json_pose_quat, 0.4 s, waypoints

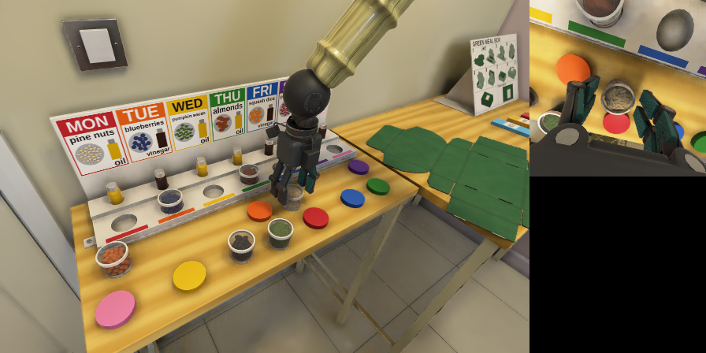R 656 -117 911, 0 0 -100, -26 -97 0, 68. Base. Camera 389 300 1328, 51 -60 -62, -73 -68 5
{"arm": {"position": [0.656, -0.117, 0.911], "rotation": [0.000, 0.992, -0.129, 0.000], "gripper": 0.068}, "base": [0.000, 0.000, 0.000]}

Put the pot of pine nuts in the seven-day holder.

{"arm": {"position": [0.655, -0.118, 0.904], "gripper": 0.050}}
